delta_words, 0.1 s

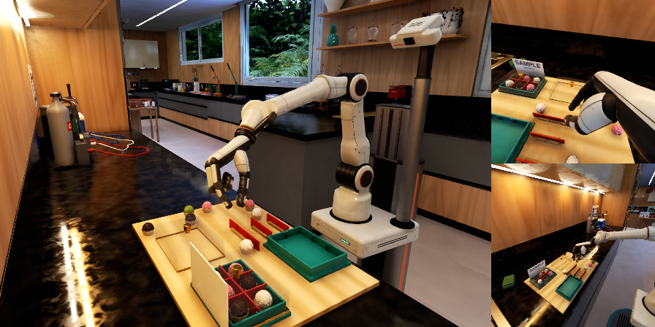R -33 329 791, 18 87 -47, -90 -4 -43, 3, tips 21 48 177, 23 83 178, 9 62 106, -14 57 94, -30 56 84. Camera 425, 0 27 96, 100 0 0

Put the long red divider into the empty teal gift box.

R right 1 down 16 near 3 ccw 1 open 1t500500500i500501500m500500500r500500500l500500500
